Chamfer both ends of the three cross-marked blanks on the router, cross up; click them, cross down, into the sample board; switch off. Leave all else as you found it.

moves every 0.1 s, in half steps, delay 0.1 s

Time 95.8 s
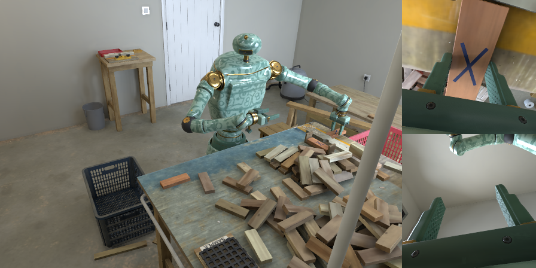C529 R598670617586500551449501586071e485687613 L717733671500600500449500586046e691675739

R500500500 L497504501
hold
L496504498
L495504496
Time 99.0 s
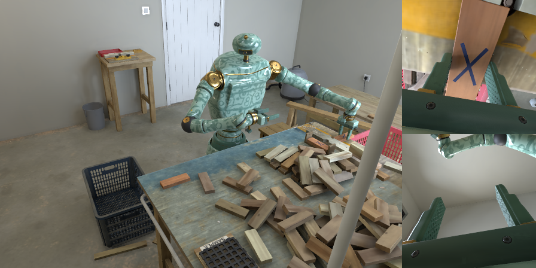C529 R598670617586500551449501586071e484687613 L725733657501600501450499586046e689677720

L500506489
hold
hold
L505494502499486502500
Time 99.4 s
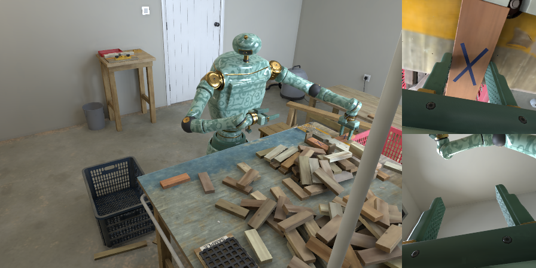C529 R598670617586500551449501586071e484687613 L725733656501600501450500586046e689677718

L509488509499470502500
L509484515500446500500
L501484518500426500500
L497486521500412500500
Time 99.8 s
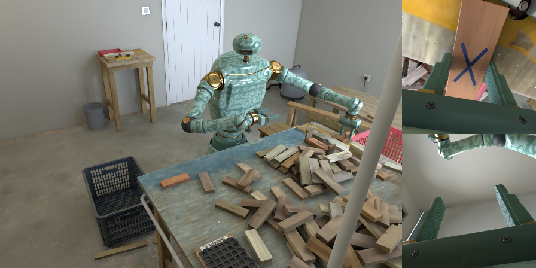C529 R598670617586500550450500586071e484687613 L727731657500600501432500573046e690676720

L495490520500408500500
L493490521499406502500
L493492521499404502500
L493492521500404500500
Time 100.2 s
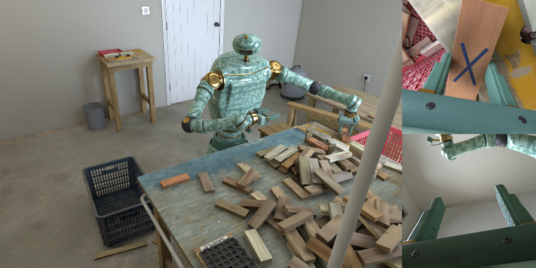C529 R598670617586500551449500586071e484687613 L726729661500600501401500515046e691674725

L492494518500406500500
L491496516500406500500
L490498517500404500500
L488500517500404500500
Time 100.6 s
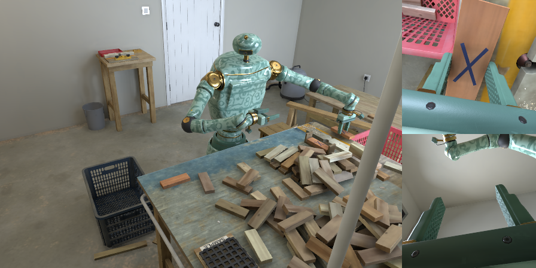C529 R598670617586500551449500586071e484687613 L724728665500600501415501448046e693672730

L486504516499404502500
L487504514500406500500
L488504517500406500500
L488504517500404500500
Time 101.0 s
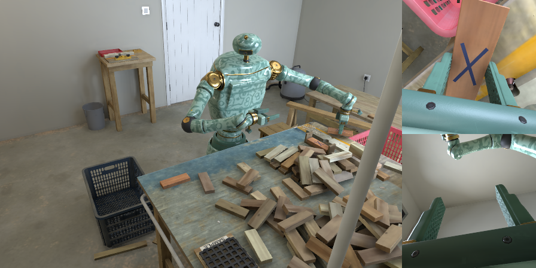C529 R598670617586500551449500586071e484687613 L721729668500600501469501405046e693670735

L487506514500408500500
L486508511500422500500
L486510507500440500500
L487512501500462500500
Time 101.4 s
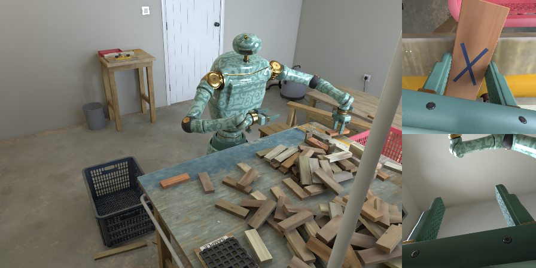C529 R598670617586500551449500586071e484687613 L719730671500600501533501406046e694669739

L488514497500480500500
L492510499
hold
hold
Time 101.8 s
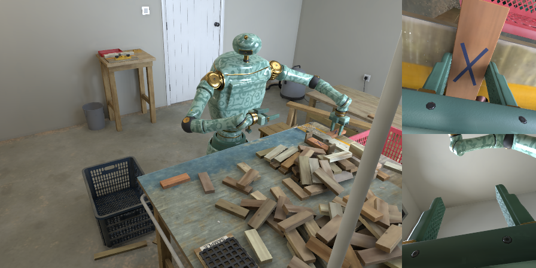C529 R598670617586500551449500586071e484687613 L717733671500600500551500414046e693669739

L499504502
L496504498
L494506495
L495506491500500500500
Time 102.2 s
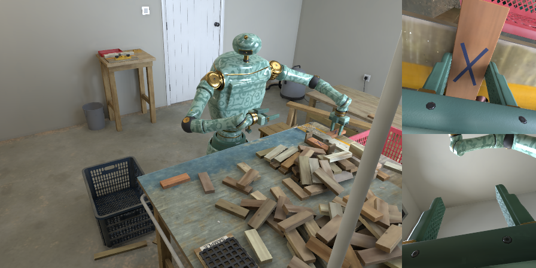C529 R598670617586500551449500586071e484687613 L716733671500600500551500414046e693669739

L500506489
L502506486
L503506484
L502506486
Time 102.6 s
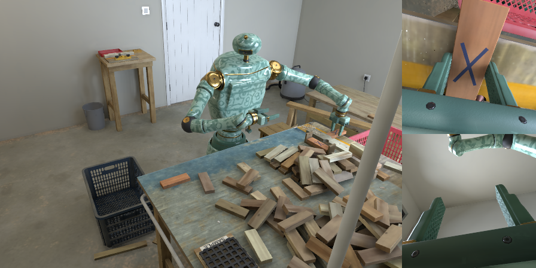C529 R598670617586500551449501586071e484687613 L717733669500600501551501414046e693670737

L502506486
L502506486
L502506486
L503506484
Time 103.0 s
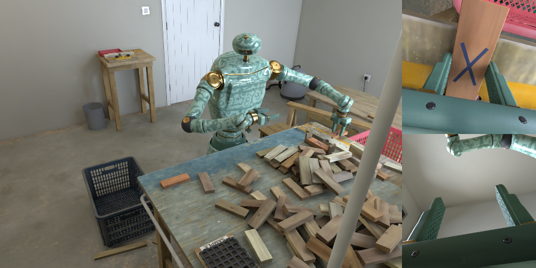C529 R598670617586500551449501586071e484687613 L718733667500600501550501414046e693670735

L503506484
L502506486
L502506486
L502506486
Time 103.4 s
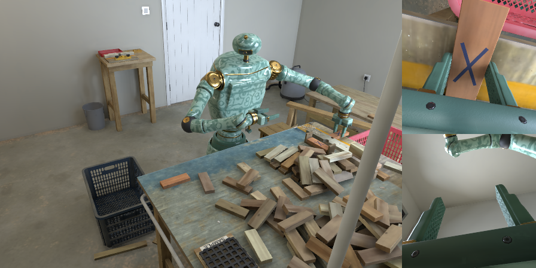C529 R598670617586500551449501586071e484687613 L719733665500600501550501414046e693671732

L503506484
L503506484
L503506484
L502506486
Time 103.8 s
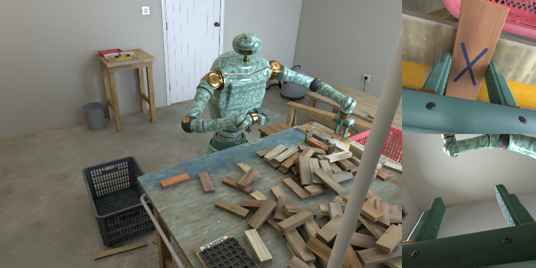C529 R598670617586500551449501586071e484687613 L721733663500600501550501414046e693671729

L502506486
L502506486
L503506484
L503506484
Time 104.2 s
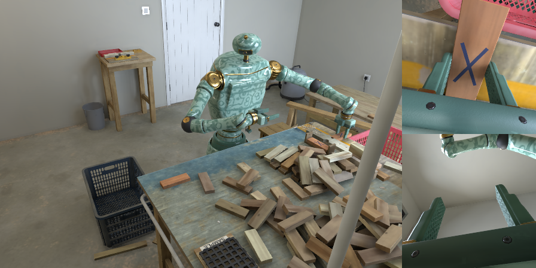C529 R598670617586500551449501586071e484687613 L722733661500600501551501414046e692672727

L502506486
L502506486
L502506486
L502506486
